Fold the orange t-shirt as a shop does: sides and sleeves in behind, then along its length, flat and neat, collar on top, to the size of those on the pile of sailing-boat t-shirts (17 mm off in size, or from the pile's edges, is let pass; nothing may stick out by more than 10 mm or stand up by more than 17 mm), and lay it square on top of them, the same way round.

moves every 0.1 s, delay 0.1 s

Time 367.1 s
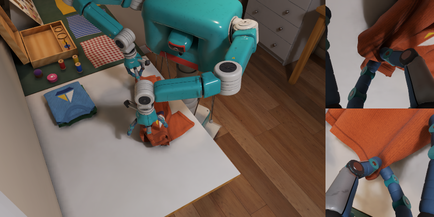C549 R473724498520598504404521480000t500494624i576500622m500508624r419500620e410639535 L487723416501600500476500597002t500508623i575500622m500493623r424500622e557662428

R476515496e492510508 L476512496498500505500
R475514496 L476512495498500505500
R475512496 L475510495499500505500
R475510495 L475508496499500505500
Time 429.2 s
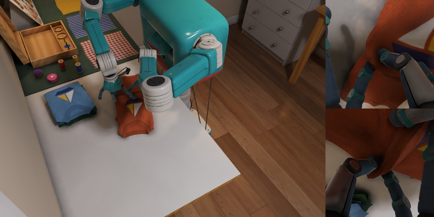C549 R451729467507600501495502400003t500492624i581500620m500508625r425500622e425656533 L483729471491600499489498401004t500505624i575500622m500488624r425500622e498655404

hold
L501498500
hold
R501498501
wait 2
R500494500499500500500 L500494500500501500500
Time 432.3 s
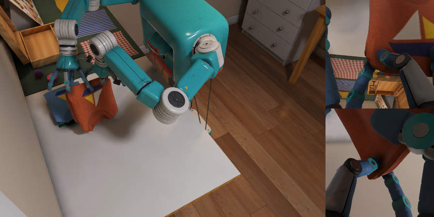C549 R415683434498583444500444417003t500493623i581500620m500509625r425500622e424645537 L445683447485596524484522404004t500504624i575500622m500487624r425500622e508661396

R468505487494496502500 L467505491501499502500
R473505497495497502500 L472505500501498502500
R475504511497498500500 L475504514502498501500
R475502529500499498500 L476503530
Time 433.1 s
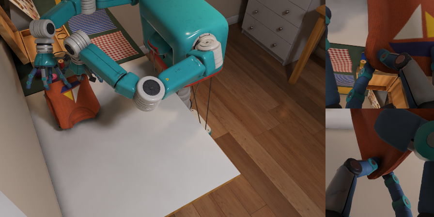C549 R392689445502580439503439421002t500493623i581500620m500509625r425500622e417653544 L421689459482595527486525404004t500504624i575500622m500487624r425500622e491663410

R486517525502500497500 L486516525501498500500
R485522527502499497500 L486522527500498500500
R484527528502499498500 L486528527500498499500
R484530527503500498500 L485530526501498499500
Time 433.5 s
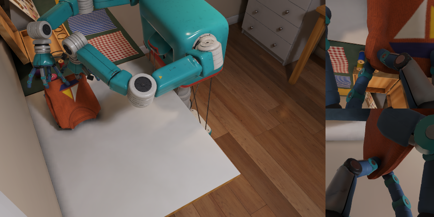C549 R386697455506581441501441419002t500493623i581500620m500509625r425500622e411659553 L416697468482595527488525404004t500504624i575500622m500487624r425500622e484666418

R485529526503500498500 L486528525501498500500
R488525522502499498500 L489525521
R491522518501499498500e496510510 L491522517500499500500
R492520515501500498500 L492520514
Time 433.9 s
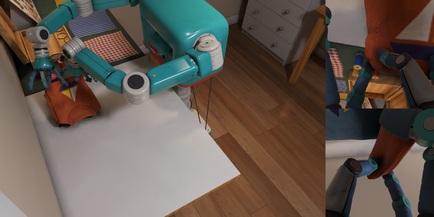C549 R380711466509583444500444417002t500493623i581500620m500509625r425500622e408666561 L409711480482595527491526404004t500504624i575500622m500487624r425500622e479672426

R492519515501500499500 L493520515501499500500
R492519515 L492519515501499500500
R492516514 L493516514500499499500
R496508508 L496507508500499500500
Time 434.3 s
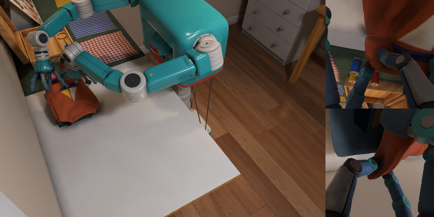C549 R376720473511583445500445417002t500493623i581500620m500509625r425500622e407670565 L405720486483594528493527404004t500504624i575500622m500487624r425500622e476676433

hold
hold
hold
L501499501
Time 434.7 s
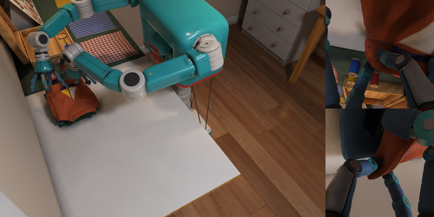C549 R375721474510583445500445417002t500493623i581500620m500509625r425500622e407672566 L405721487482594528493527404004t500504624i575500622m500487624r425500622e476677435

hold
hold
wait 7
R499499502 L500499501
R497499504 L499499502500501500500
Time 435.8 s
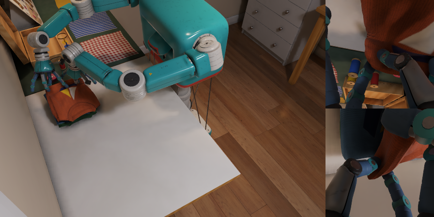C549 R375721474510583445500445417002t500493623i582500620m500509625r425500622e407672566 L405721487482594528493527404004t500504624i575500622m500487624r425500622e476677435

R497499506500501500500 L498499503
R497499506 L498499503
R497499505500501500500 L498500502500501500500
R497499505 L498500502
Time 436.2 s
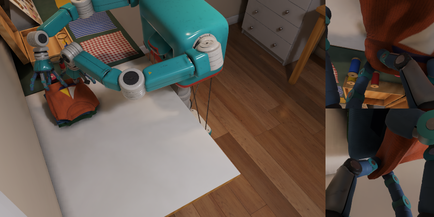C549 R373722476510583445499445417002t500493623i582500620m500509625r425500622e406672567 L404721488483594528492527404004t500504624i575500622m500487624r425500622e475677436

R497500505500501500500 L498500503
R497500505 L499499503500501500500
hold
R500498501
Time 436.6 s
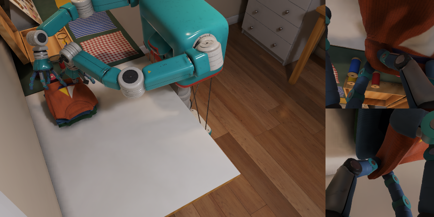C549 R372722478510583445498445417002t500493623i582500620m500509625r425500622e406672568 L403722489483594528491527404004t500504624i575500622m500487624r425500622e474677438

hold
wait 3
R500500500504502501500 L499501502494499501500
R500503500508503503500 L498503504489499501500
R500504500509504503500 L498502506487499501500
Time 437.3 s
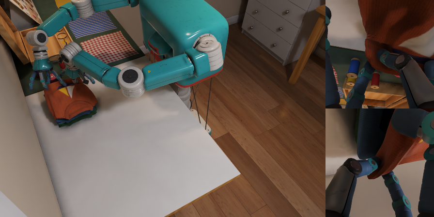C549 R372722478509583446498446416002t500493623i582500619m500509625r425500622e406672568 L403722489483595527491526404004t500504624i575500622m500487624r425500622e474676439

R499504501509504503500i504500498 L498502506487499501500t500490494
R499501501506502502500t500505496m500488492r495500498 L498501505492499502500t500494496i506500497m500512494r495500498
R500499502503500501500t500501498i508500494m500495496r486500492 L499500505497499502500t500500498i514500492m500507497r488500494
R500498503502500501500t500490500i512500491m500508498r484500490 L499499504499499502500t500512499m500495499r484500491
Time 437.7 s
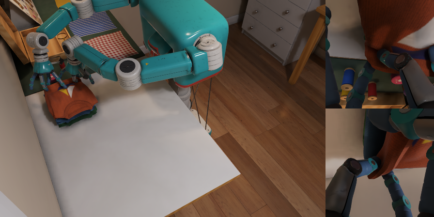C549 R371725478503590457495457410003t500493623i584500618m500509625r424500621e407670563 L401724490481598509492508401004t500505624i576500622m500488624r424500621e472673446

R499498504t500497500m500502498r486500491 L498498505499499502500t500505499i514500491m500502499
R499498504502501501500t500489500m500511499r489500492 L499498505t500513498i511500492m500492499r491500493
R500498504t500497500i503500497m500504500r494500495 L499498504499500502500t500505500m500497500
R500497503501500500500t500489500m500511500 L499498503t500511500m500489500r497500497
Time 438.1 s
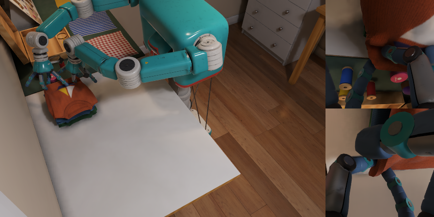C549 R371725479502591459495459409012t500487623i594500611m500512623r408500612e407669563 L400724492478597507494506400012t500512623i591500613m500487623r409500613e471673448

R499498504501500500500t500488500i501500499m500513500r499500499 L499498504499499502500t500511500m500487500r497500497
R499497505502500501500 L498498506500499503500t500510500r498500498
R498497507502500501500 L498497508501500504500
R498496508502500501500 L498496509501501504500
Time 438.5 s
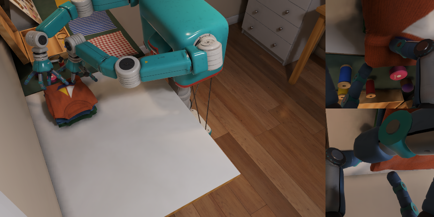C549 R370724481501592462495462408039t500474623i596500608m500525623r404500609e407668564 L399724494475597506494505400038t500526623i596500609m500475623r409500613e471672448

R498496509502500501500 L498495510500501504500
R498488510501501502500e497489510 L498489510502501503500r496500497
R499481511 L501482511503501502500
R501480509499500501500 L511481511502500500500
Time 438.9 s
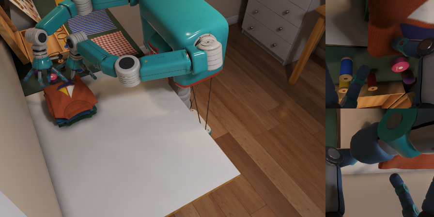C549 R368722485499593464495464407044t500471623i596500608m500529623r404500609e406666567 L398721498470595508493506400044t500529623i596500609m500471623r410500614e471672449

R502485505 L522485512501500498500r497500497
R501487502 L526488511501500497500r497500497
R501486502 L527488511501500497500r497500497
R501486503499500499500 L527487512501500497500r498500498
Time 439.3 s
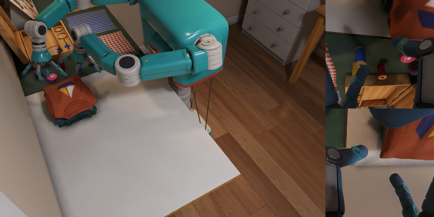C549 R369716487499593463496463407044t500471623i596500608m500529623r404500609e405662570 L404716502471595511492509401044t500529623i596500609m500471623r407500611e471669447

R502486503 L527487510500500497500e502499494
R504486504 L527487496500500497500
R506485506 L528488480499500496500r498500498
R506485507 L528487472499499496500r498500498
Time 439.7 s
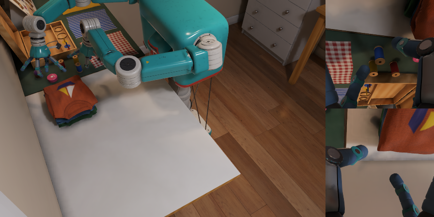C549 R369710489499593462495462407044t500471623i596500608m500529623r404500609e405659572 L417710505476596511493510401044t500529623i596500609m500471623r408500613e472668442

R507484507 L527487472499499497500r498500498
R511488508 L519491467499500498500
R514491509 L510495461499500499500
R515493509 L506497458498500499500r496500497
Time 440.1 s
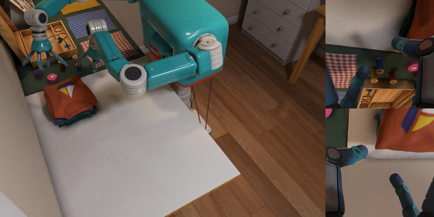C549 R372704492499593462495462407044t500471623i596500608m500529623r404500609e405656577 L427706492480597510494509401044t500529623i596500609m500471623r410500614e478667429

R516493508 L506497458498500499500
R516493508e501491514 L506497457
R515493508 L505497460499500499500r497500497
R510496505 L504498476r497500497
